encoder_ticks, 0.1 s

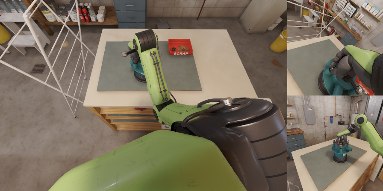R joints 23 2 116 -100 3, 552 -169 206, 3 0 -100, 100 -5 3, 8, tips 15 35 124, 24 57 125, 6 58 125, -10 43 55. Torso joints 820. Base. Head -24 63. Camera 108 -26 694, 41 -18 -89, -40 -92 0
2315,2070,3364,907,2082,8,15,35,124,24,57,125,6,58,125,-10,43,55,820,0,0,2048,1778,2766

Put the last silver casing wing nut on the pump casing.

2309,2070,3361,916,2082,0,17,51,118,22,48,122,5,50,121,-10,43,55,820,0,0,2048,1778,2766
